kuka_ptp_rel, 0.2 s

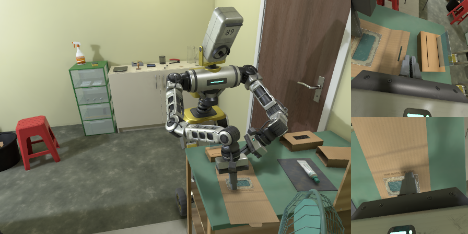R joints 63 15 -46 62 -134 94 41, 604 -143 15, 20 6 -98, -18 -98 -10, 0. L joints 58 9 -49 69 -92 87 -54, 473 -59 43, -25 -66 -70, -97 23 13, 4. Torso joints 339. Base. Camera 1185 -507 638, -87 22 -44, 26 96 -4

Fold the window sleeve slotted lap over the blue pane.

R: GRIP(0.3)
L: PTP_REL {A1 3.44, A2 -1.89, A3 0.45, A4 -4.35, A5 0.86, A6 1.36, A7 -0.72}
L: GRIP(7.5)
